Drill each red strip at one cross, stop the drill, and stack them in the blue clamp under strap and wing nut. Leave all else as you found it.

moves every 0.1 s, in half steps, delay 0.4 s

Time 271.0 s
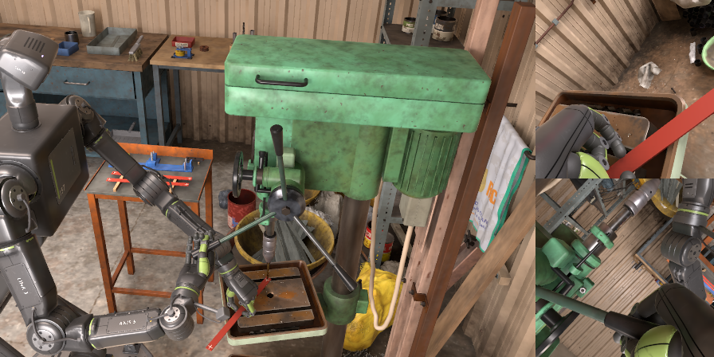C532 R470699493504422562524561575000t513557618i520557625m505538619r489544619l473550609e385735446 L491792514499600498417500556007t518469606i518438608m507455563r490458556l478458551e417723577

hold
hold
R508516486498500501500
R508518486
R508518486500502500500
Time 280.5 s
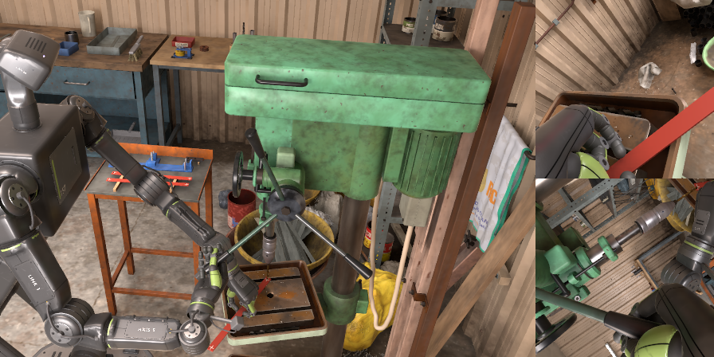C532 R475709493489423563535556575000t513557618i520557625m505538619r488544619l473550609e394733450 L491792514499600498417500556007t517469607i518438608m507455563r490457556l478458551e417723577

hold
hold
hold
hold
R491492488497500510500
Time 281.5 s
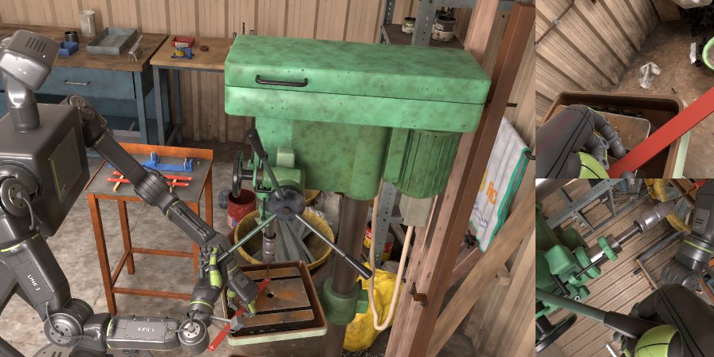C532 R474708493491423563534557575000t513557618i520557625m505538619r488544619l473550609e393733450 L491792514499600498417500556007t517469607i518438608m507455563r490457556l478458551e417723577

R479398489503500561500
R489392487505500564500
R501388487505500564500
R514390486503500565500
R529392485503500565500
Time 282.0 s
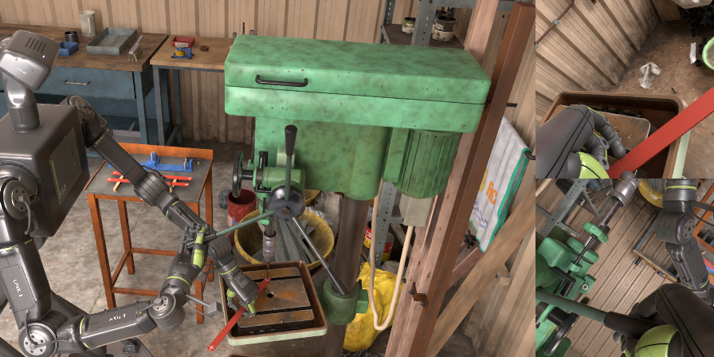C532 R467688494525424560507563577000t513557618i520557625m505538619r488544619l473550609e380733438 L491792514499600498417500556007t517469607i518438608m507455563r490457556l478458551e417723577

R541396483505500564500
R555402482505500564500
R565408480505500564500
R573420477504498563500
R575432478505498558500
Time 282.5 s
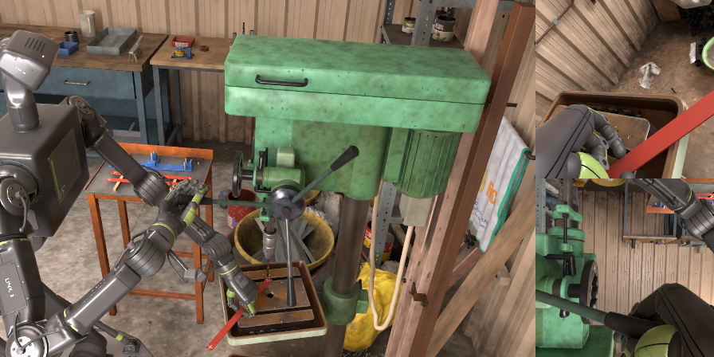C532 R470661493561444557475554580000t513557618i520557625m505538619r488544619l473550609e390715420 L491792514499600498417500556007t517469607i518438608m507455563r490457556l478458551e417723577

R571450478504500550500t506519488r500499500
R560466478502500540500 L499500498
R545478477503498531500 L499494498
R530486478504498522500r501498499 L497488499
R516496479 L493482498
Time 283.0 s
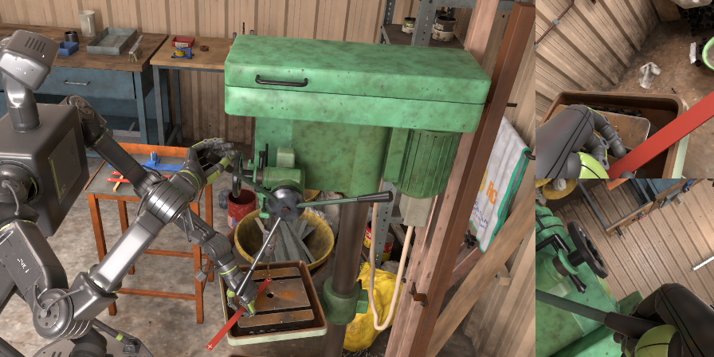C532 R488639492582483555451528582000t513557618i520557625m505538619r488545620l473550609e412686418 L491792514499600498417500556007t517469607i518438608m507455563r490457556l478458551e417723577

Rm500501501 L487482500
L476484509
Rr500499499 L463482516
L458474520
L458468520
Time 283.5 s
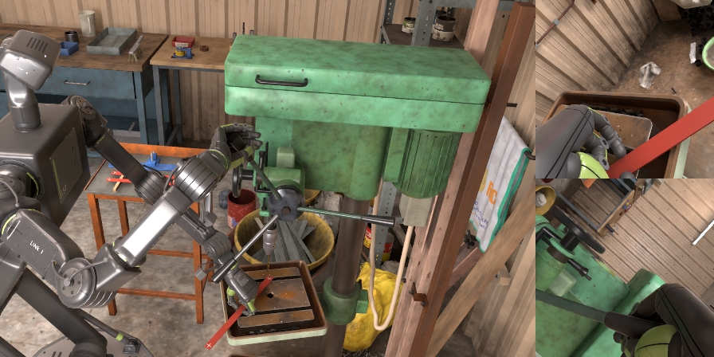C532 R499633491584502555445513583000t513557618i520557625m505538619r488545620l473550609e420675424 L490790515499600498417500556007t516469607i518438608m507455563r490457556l478458551e416724580

L463468516
Rr500499500 L472472511
L484482504
hold
hold
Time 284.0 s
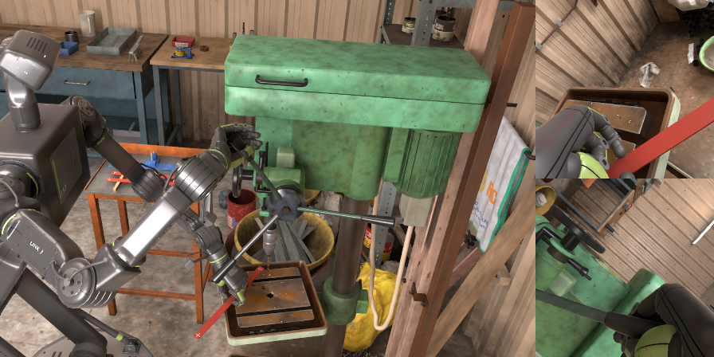C532 R499633491584502555446513583000t513557618i520557625m505538619r488545620l473550609e420675424 L482785520499600498417500556007t516469607i518438608m507455563r490457556l478458551e411728590

hold
hold
hold
hold
hold
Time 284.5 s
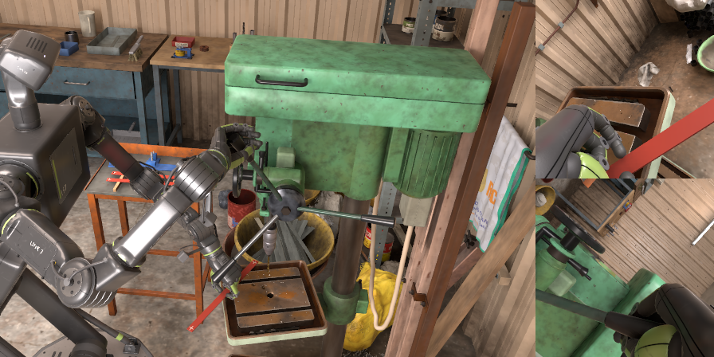C532 R499633491584502555446513583000t513557618i520557625m505538619r488546620l473550609e420675424 L478781522499600498417500556007t516469607i518438608m507455563r490457556l478458551e409729594

L499496496t501494496i501506497
hold
hold
hold
hold
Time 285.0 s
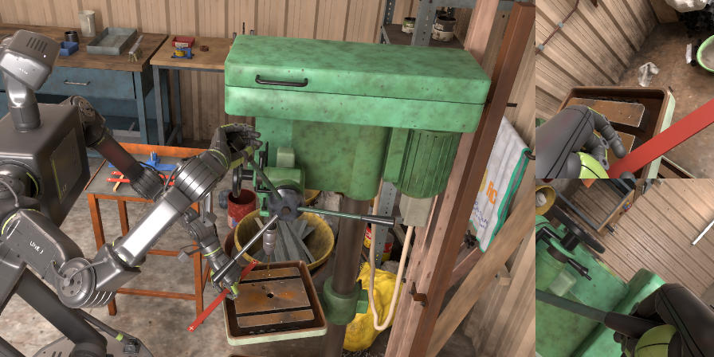C532 R499633491584502555446513583000t513557618i520557625m505538619r488546620l473550609e420675424 L478781522499600498417500556007t516469607i518438608m507455563r490457556l478458551e409729594

hold
hold
hold
hold
Rr501498499
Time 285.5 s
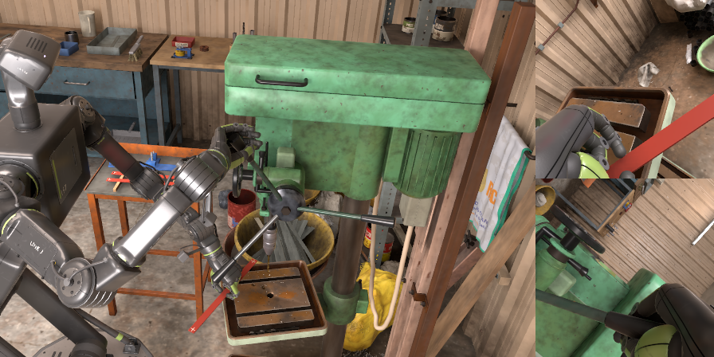C532 R499633491584502555446513583000t513557618i520557625m505538619r488546620l473550609e420675424 L478781522499600498417500556007t517469607i518438608m507455563r490457556l478458551e409729594

hold
hold
R506500481500498506500r500499499 L494492517501494497500
R511498479501498508500t504514492i500485494 L488488543500486496500
R508500480t501505497i500495498m500500501r500499500 L481484569500478496500
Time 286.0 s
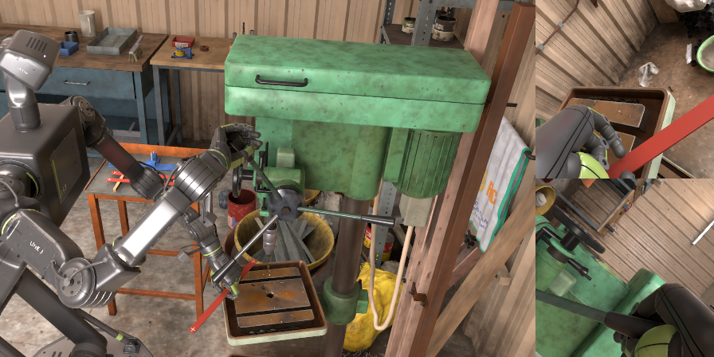C532 R499633491584502555446513583000t513557618i520557625m505538619r488546620l473550609e420675424 L478781522499600498417500556007t517469607i518438608m507455563r490457556l478458551e409729594

Rt500499500i500501500m500501500r500501500l500501500 L477478588500472496500e457506567
R497504482501500502500t499496500i499503500m500503500r500503500l500504500 L473474604500466496500e448502577
Rt499494501i499504500m500506501r500504500l500505500 L469472618502464493500
Rt499473505i499515499m500525506r499519502l499519501 L469472623502462493500
R499502485t499456507i499525499m500540506r500530501l499524501 L471472622502462493500
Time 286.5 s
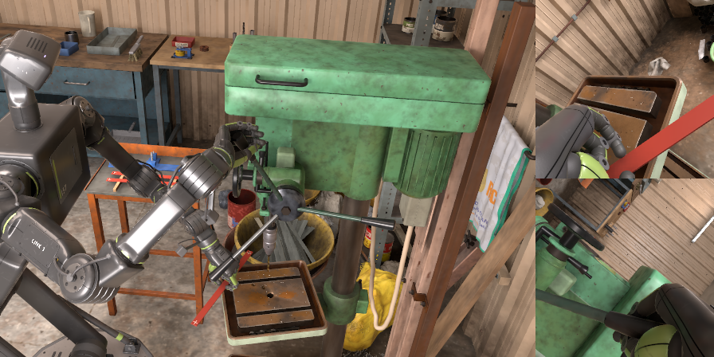C532 R500632491584505555445512583000t514557618i521558625m505538619r488546620l473550609e422673425 L476779531501600498412502547007t517469606i518438608m507455563r490457556l478458551e404731601

Rt498463506i500521499m500545503r500534499l499520501 L470470625502462493500
Rt500480502i501506500m499522501r500516499l501512499 L469470627502460493500
Ri501495500m499503500r500502500l501507499 L469472629500460494500e441468560
R494498502t500494500i501497500m499498501r500499501l501508499 L469474627500462494500e445462559
R479496489t500494500i500501500m500501501r500502501l500505500 L466472626502460493500e443460553
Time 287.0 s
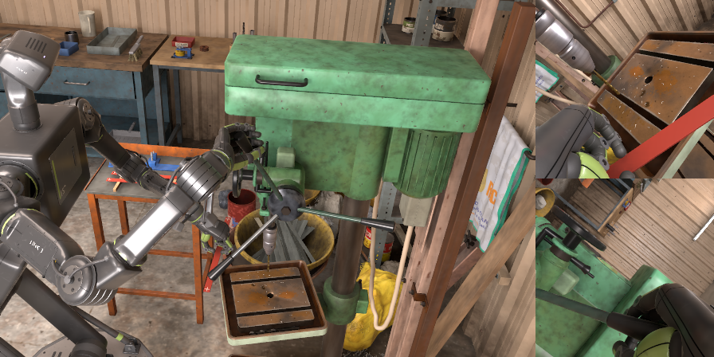C532 R500633488584505554446511583019t515535622i520576625m505562624r488566622l472568610e421673424 L470772563508600500401508515007t517469606i518438608m507455563r490457556l478458551e388730622

R460494474501500502500l500503500 L458474621502458493500
R443492457l500502500e468514465 L444476613500456494500
R432494449 L429480606500456496500
R430500445501502497500 L411484593500454496500
R431508440502506495500 L399490585499452496500
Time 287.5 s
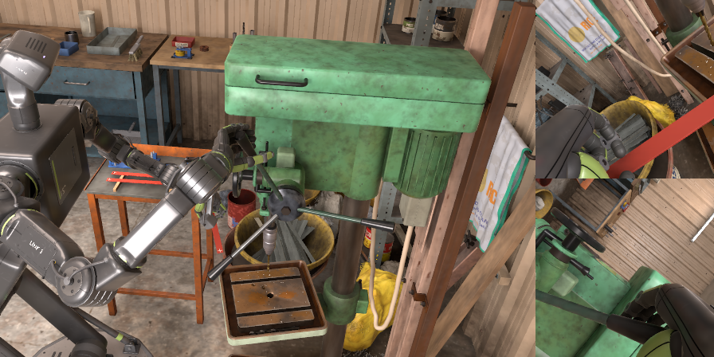C532 R499633488583505555445511583056t515512624i521583625m504583625r488583622l473585609e420674423 L462765598514599503403514478007t517469606i518438608m507455563r490457556l478458551e371721639

R429524430504512492500 L392494577499452498500
R427532425504516488500 L394496570499454498500
R438530436502514489500 L411496554499462498500e428480484
R451522450501510491500e405502463 L432498540500470500500e448484485
R464520460502508493500 L447500535498476501500
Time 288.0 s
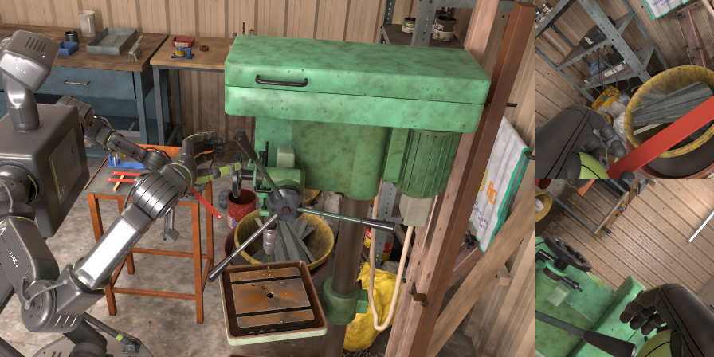C532 R480634472586503552448511585060t515510624i521584625m504584625r488585622l473587609e400680407 L440760629516598509425518437007t517469606i518438608m507455563r490457556l478458551e344707648

R465520464502508493500e425506481 L451500533498478501500
R463520463502510493500e441538496 L447500535500478500500
R459520458502510493500e464568513 L443496536500476500500
R456522452504510492500e473584525 L441496537499474498500e447506456
R456526450504512492500e471582530 L441498537497474499500e441524434
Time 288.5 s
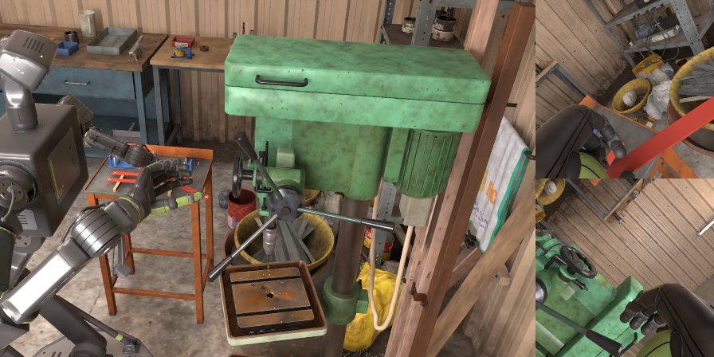C532 R466640458591494542459513590060t515509624i521584625m504584625r488585622l473587609e378682398 L421759641515598512446518418007t517469606i518438608m507455563r490457556l478458551e331703645

R445532437504514488500 L431498543497470499500e441532415
R430538422503518486500 L421500551497466499500e447538404
R429540420504518488500 L431522545492472501500e467542412
R437536429504516488500 L454546532484482502500e493542434
R454528447503512490500 L479554518482490503500e507530467
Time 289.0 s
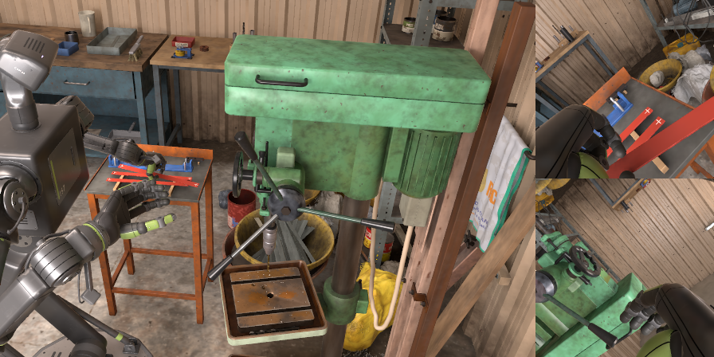C532 R454646446594486532469513594060t515509624i521584625m504584625r488585622l473587609e366699402 L406759652513598513466517407007t517469606i518438608m507455563r490457556l478458551e316704634

R471520464502510495500 L496548508486498503500
R489510481 L503528503492500501500
R497504493 L503510501496500501500
hold
hold
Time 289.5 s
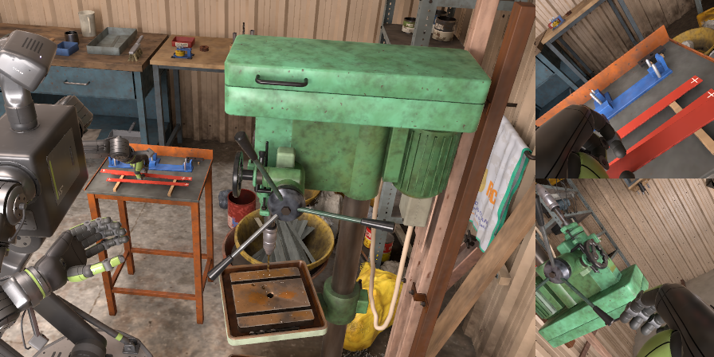C532 R436655426595473518485513598060t515509624i521584625m504584625r488585622l473587609e356719415 L390767662510599505487506401007t517469606i518438608m507455563r490457556l478458551e309713615

hold
hold
R505498502 L503498503
R508498504 L504498505
hold
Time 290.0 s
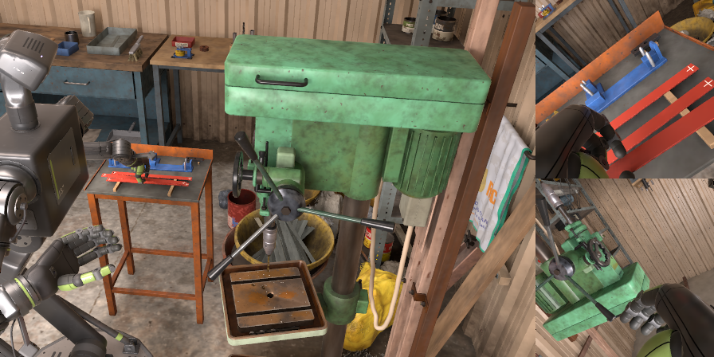C532 R434657424595473515488513598060t515509624i521584625m504584625r488585622l473587609e354721417 L391771662509600501486502401007t517469606i518438608m507455563r490457556l478458551e310714616

hold
L503498501
hold
hold
R504500500
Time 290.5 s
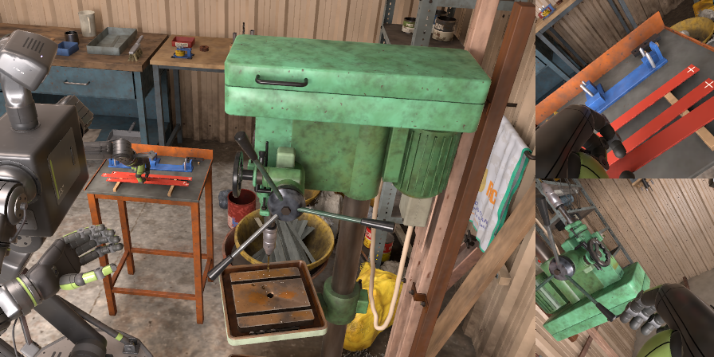C532 R435656424595473515488513598060t515509624i521584625m504584625r488585622l473587609e355721417 L391771662508600501486502401007t517469606i518438608m507455563r490457556l478458551e310714616

hold
hold
hold
hold
hold
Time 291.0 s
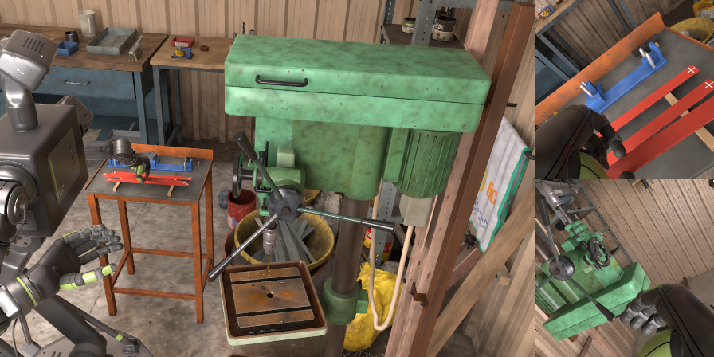C532 R435657424595473515488513598060t515509624i521584625m504584625r488585622l473587609e355721417 L391771663508600501486502401007t517469606i518438608m507455563r490457556l478458551e310714617

hold
L502516499500496500500
L502534499500494500500
L503542501499494503500
L501538502499494503500
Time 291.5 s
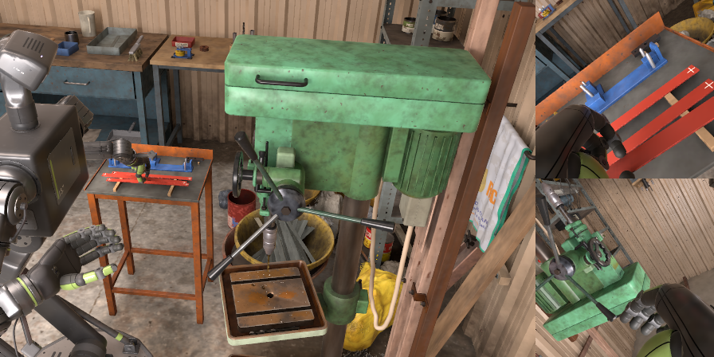C532 R435657424595473515488513598060t515509624i521584625m504584625r488585622l473587609e355721417 L391771663508600501486502401007t517469606i518438608m507455563r490457556l478458551e310714617

L500530500500494500500
L502522499
L503516501e505504502
L502516499t500496498i501506498
L500510500t500499499i500502499
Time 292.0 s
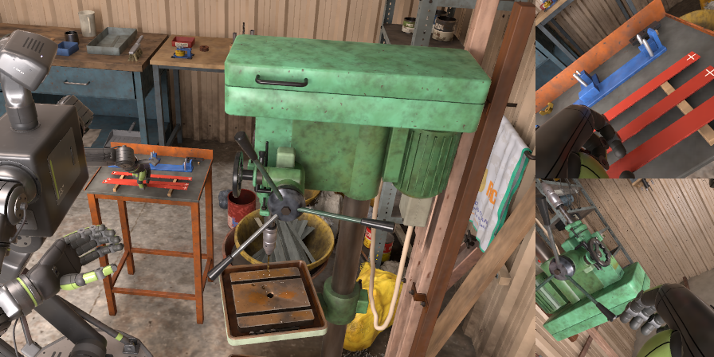C532 R435657424595473515488513598060t515509624i521584625m504584625r488585622l473587609e355721417 L391779663507600501491502400007t517469606i518438608m507455563r490457556l478458551e313719614

Lt500501500i500499500
Lt500504500i500497500
Lt500505501i500496500
Lt500503500
L503496501m500501504r500502502l500501501
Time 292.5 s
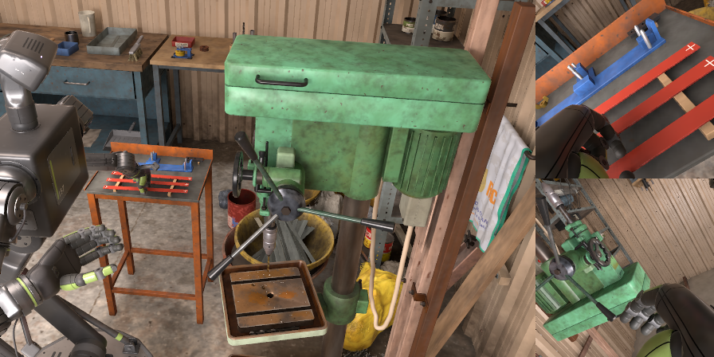C532 R435657424595473515488513598060t515509624i521584625m504584625r488585622l473587609e355721417 L391784663508600502492502400007t517469606i518438608m507455563r490457556l478458551e314720613

L502480499m500501506r500501504l501502505
L504462499m500500506l500501504
L512452498499500503500m500500506r500501506l501502504
L521448494m500500505l501502503e507492525
L542446486499502503500m500500504r500501505l501501503
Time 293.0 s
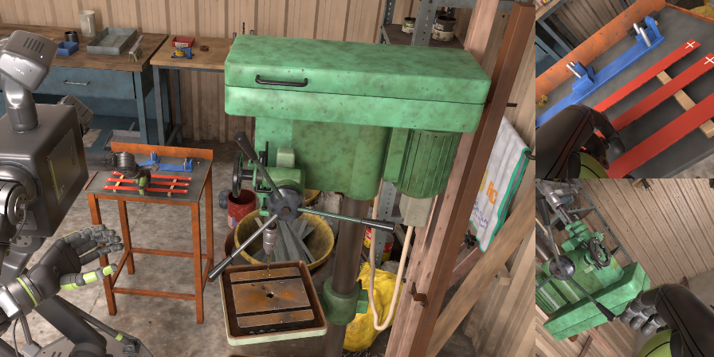C532 R435657424595473515488513598060t515509624i521584625m504584625r488585622l473587609e355721417 L391784663508600501492502400013t517473606i518434608m507456564r490458556l478458551e314720613

L559446480500504504500r500500502
R503500501 L573440473498504507500r500500502l500500502
L581434470498504507500
L574438475498502507500l500500501e582516548
L563448479500502504500e574508543
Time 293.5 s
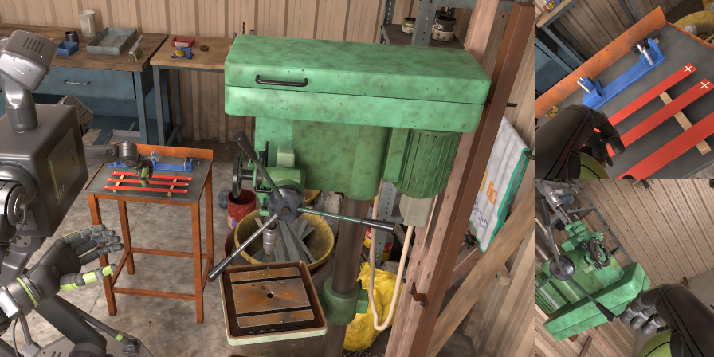C532 R435657424595473515488513598060t515509624i521584625m504584625r488585622l473587609e355721417 L396772661507600501492502400013t517473606i518434608m507456573r490460564l479462557e316719618

L548462484499502503500
L532474488499502503500
L515486494
hold
hold
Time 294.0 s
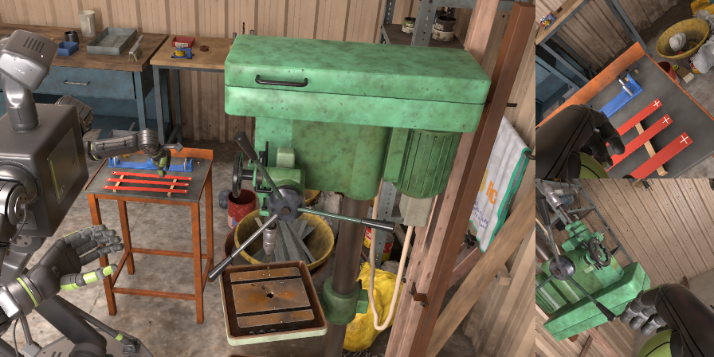C532 R435657424595473515488513598060t515509624i521584625m504584625r488585622l473587609e355721417 L414756653501600501489501401013t517473606i518434608m507456574r490460566l478461559e336724629

hold
hold
hold
L500500500
hold
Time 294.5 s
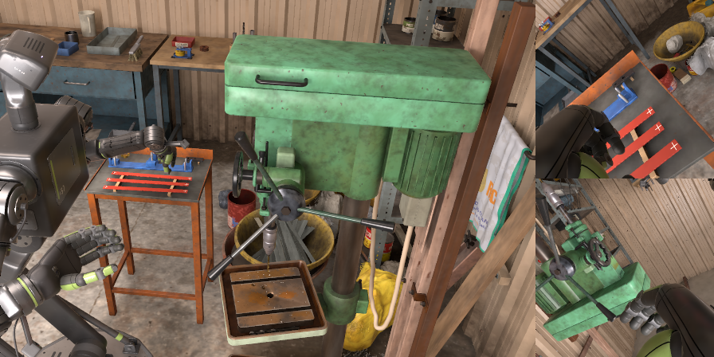C532 R435657424595473515488513598060t515509624i521584625m504584625r488585622l473587609e355721417 L418752651500600500488500401013t517473606i518434608m507456574r490460566l478461559e342725631

hold
hold
hold
hold
hold
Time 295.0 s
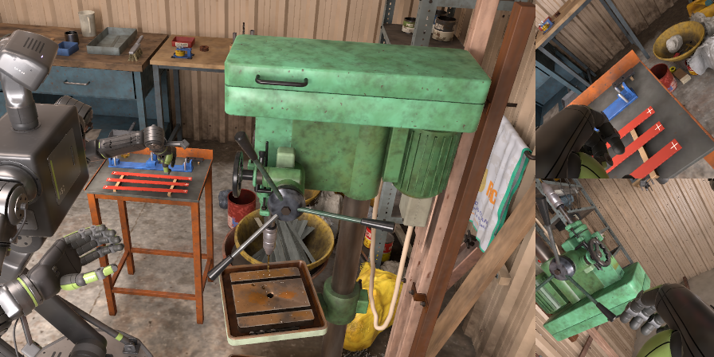C532 R435657424595473515488513598060t515509624i521584625m504584625r488585622l473587609e355721417 L418752651500600500488500401013t517473606i518434608m507456574r490460566l478461559e342725631

hold
hold
hold
hold
hold
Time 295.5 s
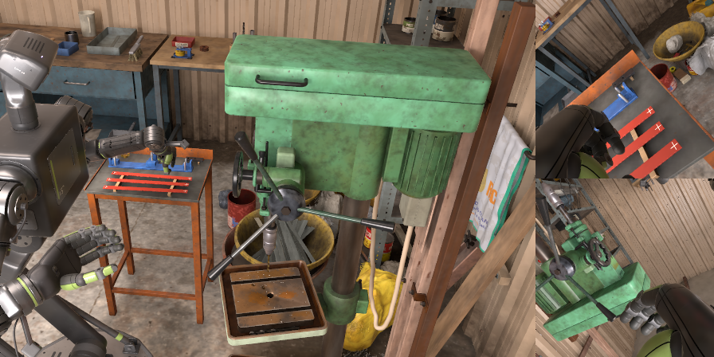C532 R435657424595473515488513598060t515509624i521584625m504584625r488585622l473587609e355721417 L418752651500600500488500401013t517473606i518434608m507456574r490460566l478461559e342725631

hold
hold
B503505498
B510513493
B518523488
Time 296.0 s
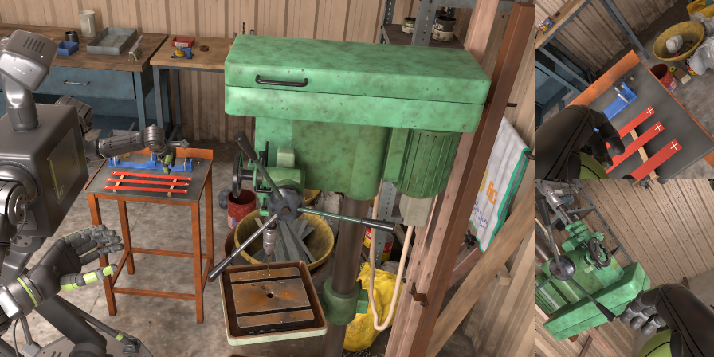C532 R435657424595473515488513598060t515509624i521584625m504584625r488585622l473587609e355721417 L418752651500600500488500401013t517473606i518434608m507456574r490460566l478461559e342725631

B525532484
B530540480
B535545477
B538549476
B539550475
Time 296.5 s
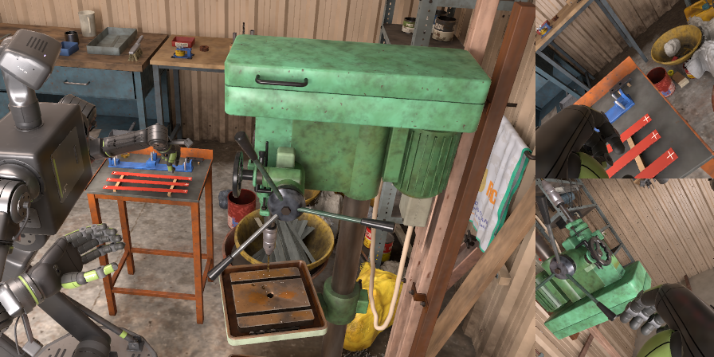C532 R437657428595472513490512599060t515509624i521584625m504584625r488585622l473587609e358721426 L426752656501600500485500401013t517473606i518434608m507456574r490460566l478461559e352725640

B538549475
B536547476
B533542478
B528536482
B521528486
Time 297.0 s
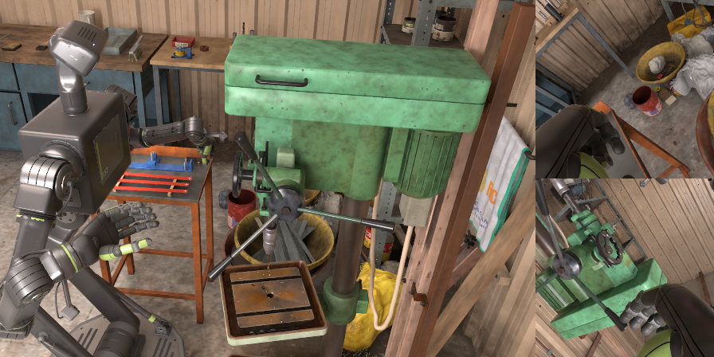C532 R449657444596473505498513599060t515509624i521584625m504584625r488585622l473587609e368721446 L456753672500600500477500403013t517473606i518434608m507456574r490460566l478461559e378725660

B514519490
R492500495501500497500 B506509495
hold
hold
hold
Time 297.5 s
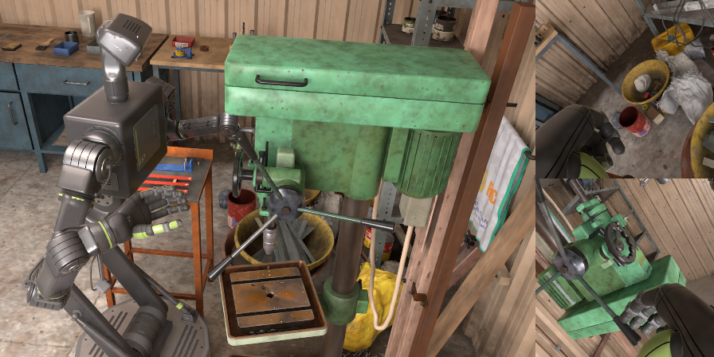C532 R461657458596473498506513599060t515509624i521584625m504584625r488585622l473587609e380721465 L485753685500600500470500405013t517473606i518434608m507456574r490460566l478461559e406725678

hold
hold
hold
hold
hold
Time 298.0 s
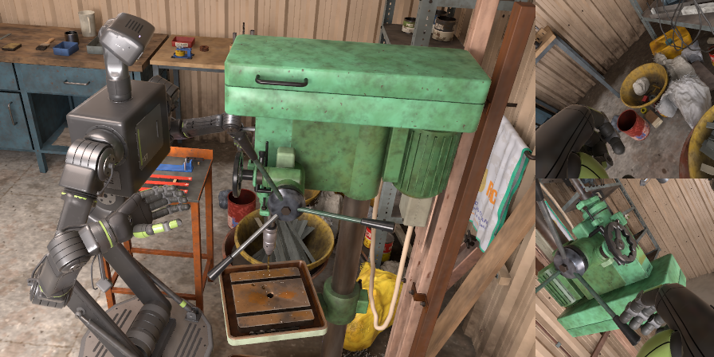C532 R460657458596472497507512599060t515509624i521584625m504584625r488585622l473587609e381721468 L487752685500600500469500405013t517473606i518434608m507456574r490460566l478461559e408725680

Lt499510501i498488500
Lt498515509i497479513
Lt499521516i498470517
Lt500529514i500473511
Lt500524507
